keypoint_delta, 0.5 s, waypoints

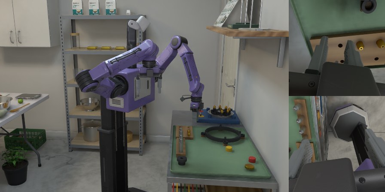R 23 346 1432, 0 100 0, -100 0 -9, 94. L 323 615 1757, 0 100 0, -41 1 -91, 31. Base. Camera 705, 0 25 97, 100 0 0

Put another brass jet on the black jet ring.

R500500500 L455521454496499500500500498 B500500500
